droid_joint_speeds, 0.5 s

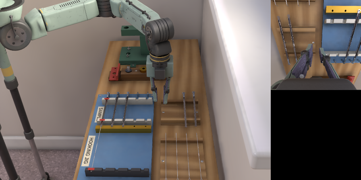R joints -27 94 86 95 -95 -94 28, 723 -190 55, -1 0 -100, -99 11 1, 20. Torso joints 590. Camera 645 -1151 785, 0 81 -59, 100 -4 -6

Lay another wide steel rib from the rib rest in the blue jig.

[0.24, -0.02, 0.05, -0.61, 0.05, 0.02, 0.38, 0.83, -0.010]
